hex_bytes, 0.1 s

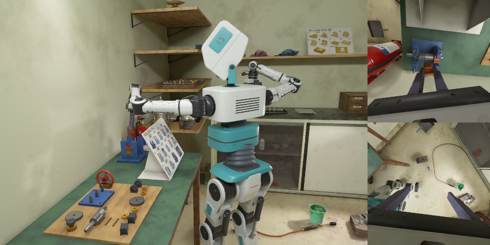R 484 320 1853, 0 100 0, 86 0 51, 128. L -361 442 1664, -17 99 -2, 6 -1 -100, 27. Base. Camera 659, -1 24 97, 100 2 0

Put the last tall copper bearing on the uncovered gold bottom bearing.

8008008008008008000008137077FA8377FD91CFE4800800800
